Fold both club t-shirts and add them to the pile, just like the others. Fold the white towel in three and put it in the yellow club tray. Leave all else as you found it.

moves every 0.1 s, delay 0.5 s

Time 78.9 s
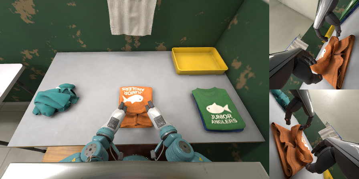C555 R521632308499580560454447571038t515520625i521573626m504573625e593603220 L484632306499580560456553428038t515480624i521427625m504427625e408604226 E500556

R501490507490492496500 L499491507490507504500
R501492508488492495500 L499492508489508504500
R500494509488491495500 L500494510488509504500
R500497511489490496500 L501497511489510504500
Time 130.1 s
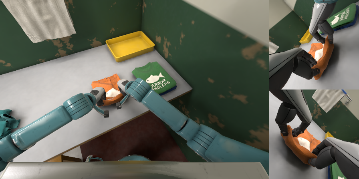C555 R486633334495600508452490587004t516537624i521555625m504557625e559602268 L459632322496600508491508401004t517462623i523443625m504443625e398594253 E500556

R494480510503500502500 L494480510503500502500e497492511
R493480511503500501500 L494480511503500501500e496491511
R494480512503500501500e499488516 L494480511503500501500
R494480512503500502500e504486519 L494480511503500502500
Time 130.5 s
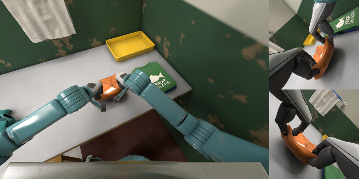C555 R484623337494599511452488587004t516537624i521555625m504557625e556600272 L457623326494599511491511401004t516462623i520443625m504443624e397592257 E500556

R495480512504500502500e502487516 L495480511503500502500
R496480512504500501500 L495480512503500502500
R496480512503500502500 L495480512503500502500
R497479512503500502500e500488513 L497479512504500501500
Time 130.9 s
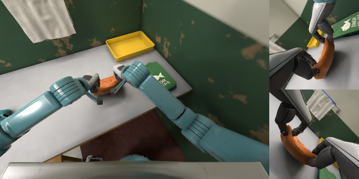C555 R482614342492598516452483586004t516537624i521555625m504557625e554597276 L455614330492598516490515402004t516462623i521443625m504443624e395589261 E500556

R497478513504500502500e504485516 L498478513504500501500
R498477513504500502500e502485514 L498477513504500502500
R498477513504500502500e499488511 L498476513504500503500
R498476513504500502500 L498477513504500502500
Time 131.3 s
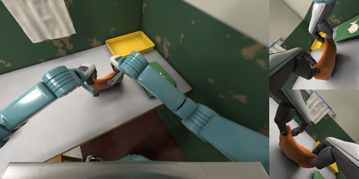C555 R479606348490597521452477585004t516537624i521555625m504557625e554592282 L452605335490597520490519402004t516462623i521443625m504443624e395586265 E500556

R499478513504500502500 L498479513504500502500
R499480513504500502500e502487510 L499480513504500502500
R499483512504500502500e506485512 L500483511504501502500
R500491508e506490508 L500490507
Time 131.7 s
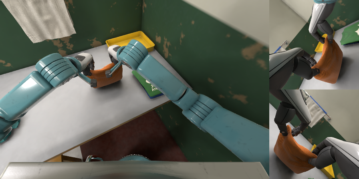C555 R478596353487596525453472584004t516537624i521556625m504557625e554586288 L451596341487596525489524404004t516462623i521443625m504443624e396583270 E500556

hold
hold
R500499499
hold
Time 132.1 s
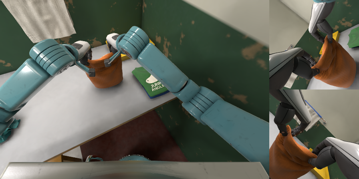C555 R477587359485594531454466582004t516537624i521556625m504557625e554581292 L450587347484594531488529405004t516462623i521443625m504443624e398580275 E500556

R500500500
hold
hold
R500496502501500500500 L500497503501500501500
